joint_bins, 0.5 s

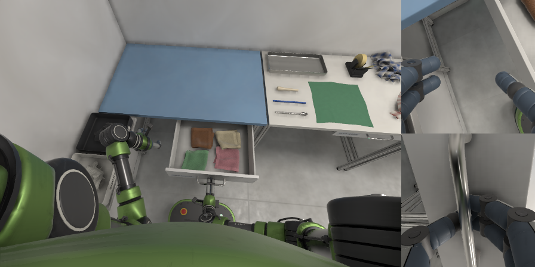R joints -88 -19 79 -44 -66 108, 296 -26 712, 98 0 -18, 18 0 98, 0, tips 0 1 141, 12 1 143, -12 0 144. L joints 25 -14 120 37 -107 36, 434 280 868, 56 0 -83, -41 -87 -28, 59, tips 0 39 145, 12 -38 147, -12 -38 147. Torso joints 647. Base. Head 6 63. Camera 93 7 1633, 45 5 -89, 10 -99 0

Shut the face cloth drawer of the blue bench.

192 136 123 121 166 81 0 128 128 128 128 128 128 128 128 128 128 128 128 128 128 128 122 128 128 128 128 128 128 128 128 128 128 128 128 128 128 128
